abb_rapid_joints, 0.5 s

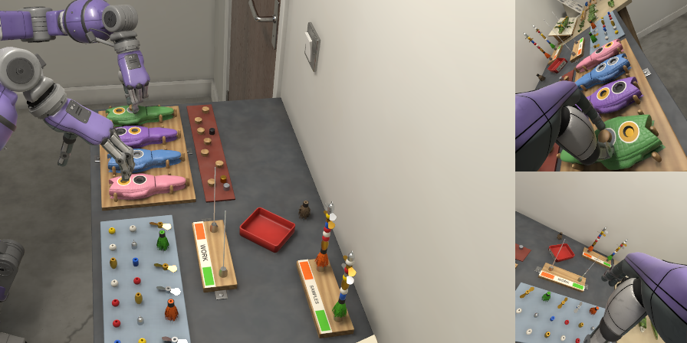R joints 129 59 -61 107 -103 98 -137, 521 -255 302, 0 0 -100, 100 0 0, 96, tips 15 -12 123, 21 106 124, 4 106 125, -13 107 122. L joints 54 62 -13 110 89 -79 -32, 461 272 58, 0 0 -100, -50 86 0, 12, tips 16 -28 124, 16 -66 126, 7 -44 64, -11 -43 56. Torso joints 379. Base. Camera 828 -1165 1088, -2 76 -65, 100 7 6
T_ROB_R: MoveAbsJ [128.7,58.6,-60.8,106.7,-102.7,98.2,-136.5], vmax, fine, tool0;
T_ROB_R: g_MoveTo 96.0;
T_ROB_R: Set_thumb [14.9,-12.0,123.1];
T_ROB_R: Set_index [21.1,105.6,124.2];
T_ROB_R: Set_middle [3.9,106.3,125.3];
T_ROB_R: Set_ring [-12.5,106.7,121.6];
T_ROB_L: MoveAbsJ [54.1,61.7,-13.0,110.4,89.1,-79.3,-32.1], vmax, fine, tool0;
T_ROB_L: g_MoveTo 12.0;
T_ROB_L: Set_thumb [15.7,-28.1,124.4];
T_ROB_L: Set_index [15.6,-65.7,125.8];
T_ROB_L: Set_middle [6.9,-44.5,63.6];
T_ROB_L: Set_ring [-10.7,-42.7,56.0];
Set_torso [379.1];
Set_base [0.0,0.0,0.0];

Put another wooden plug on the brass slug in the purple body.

T_ROB_L: MoveAbsJ [56.0,61.7,-13.2,110.5,89.7,-80.7,-31.1], vmax, fine, tool0;
T_ROB_L: g_MoveTo 16.5;
T_ROB_L: Set_thumb [14.7,-25.2,124.4];
T_ROB_L: Set_index [14.5,-69.1,125.8];
T_ROB_L: Set_middle [6.6,-43.6,73.3];
T_ROB_L: Set_ring [-10.4,-40.2,65.2];
Set_base [0.0,-0.1,0.0];
